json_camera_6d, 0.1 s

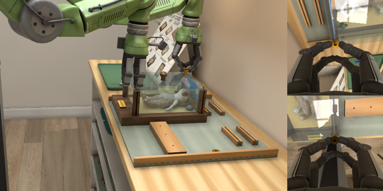R -36 -35 1019, -12 94 33, 20 35 -92, 13, tips 18 -15 146, 18 14 146, -18 5 142, -18 -5 142. L 149 -104 1241, -7 92 39, -99 -4 -10, 13, tips 18 14 146, 18 -15 146, -18 -6 141, -18 4 141. Base. Camera 455, 7 -94 -34
{"right": {"position": [-0.036, -0.035, 1.019], "rotation": [0.972, 0.047, 0.229, 0.199, 0.346, -0.917], "gripper": 0.013, "thumb": [0.018, -0.015, 0.146], "index": [0.018, 0.014, 0.146], "middle": [-0.018, 0.005, 0.142], "ring": [-0.018, -0.005, 0.142]}, "left": {"position": [0.149, -0.104, 1.241], "rotation": [0.073, 0.393, -0.917, -0.995, -0.040, -0.096], "gripper": 0.013, "thumb": [0.018, 0.014, 0.146], "index": [0.018, -0.015, 0.146], "middle": [-0.018, -0.006, 0.141], "ring": [-0.018, 0.004, 0.141]}, "base": [0.000, 0.000, 0.000]}

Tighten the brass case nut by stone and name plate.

{"right": {"position": [-0.036, -0.039, 1.028], "rotation": [0.946, 0.217, -0.240, -0.300, 0.305, -0.904], "gripper": 0.000, "thumb": [0.019, 0.004, 0.138], "index": [0.018, -0.013, 0.133], "middle": [-0.018, -0.012, 0.134], "ring": [-0.018, 0.012, 0.134]}, "left": {"position": [0.157, -0.103, 1.240], "rotation": [-0.394, 0.333, -0.857, -0.918, -0.189, 0.349], "gripper": 0.000, "thumb": [0.018, -0.006, 0.137], "index": [0.018, 0.016, 0.130], "middle": [-0.018, 0.012, 0.132], "ring": [-0.018, -0.013, 0.132]}, "base": [0.000, 0.000, 0.000]}
